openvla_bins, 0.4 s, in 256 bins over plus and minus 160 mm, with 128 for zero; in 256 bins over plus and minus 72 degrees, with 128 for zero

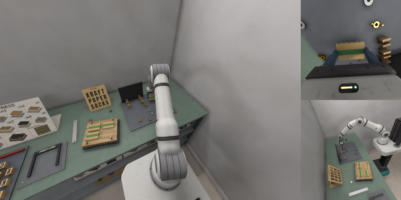R 21 -32 1044, 0 70 71, -98 13 -13, 83. Base. Camera 1644, 0 -70 -71

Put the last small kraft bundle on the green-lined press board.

81 155 77 128 128 128 179 128 128 128
